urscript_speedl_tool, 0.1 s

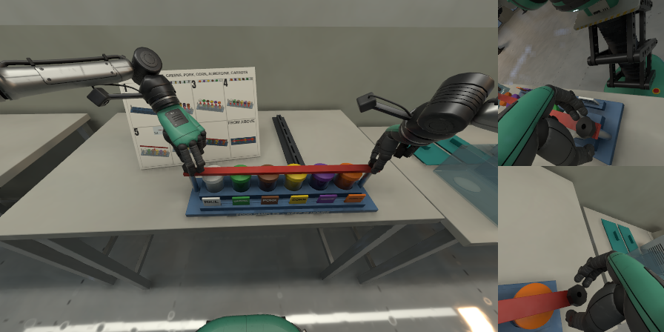R 337 294 318, 1 100 -1, 58 0 82, 42, tips 14 19 124, 24 75 125, 6 75 125, -10 41 59, -22 41 53. L -154 293 308, -2 100 0, -72 -1 69, 42, tips 12 -19 124, 25 -76 125, 7 -77 125, -10 -41 59, -22 -41 53. Base. Head -2 34. Camera 411, 0 70 72, 100 -1 0

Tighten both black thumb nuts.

speedl(in_tool([0.000, 0.000, 0.000, 0.01, -0.02, -1.81]), a=5) # right
rq_move(136) # right
set_thumb([0.000, 0.000, 0.000]) # right
set_index([0.000, 0.000, 0.000]) # right
set_middle([0.000, -0.011, 0.002]) # right
set_ring([-0.005, 0.007, 0.013]) # right
set_little([0.000, 0.000, 0.000]) # right
speedl(in_tool([0.002, -0.002, -0.003, -0.02, -0.01, -1.92]), a=5) # left
rq_move(136) # left
set_thumb([0.000, 0.000, 0.000]) # left
set_index([-0.004, 0.021, -0.002]) # left
set_middle([0.001, 0.015, 0.000]) # left
set_ring([0.000, 0.000, 0.000]) # left
set_little([0.000, 0.000, 0.000]) # left
set_base([0.000, 0.000, 0.00])
set_head([0.00, 0.00])
